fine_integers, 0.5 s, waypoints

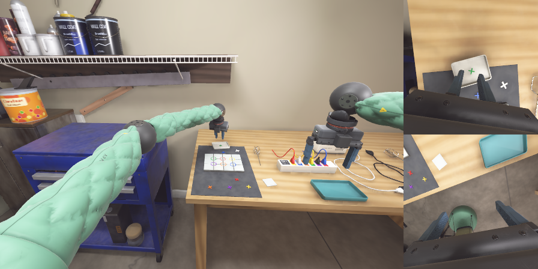R 675 -304 235, 0 0 -100, 0 -100 0, 110. L 1135 75 76, 34 -7 -94, -18 -98 0, 32. Camera 156 13 550, 89 16 -43, 18 -98 0
67511,-30379,23532,31413,5,-32,11000,113504,7536,7630,30443,-2720,5470,3197

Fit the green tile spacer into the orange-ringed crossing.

67495,-30344,23533,31407,3,-17,11000,114685,6665,3040,30457,-2706,5642,3197
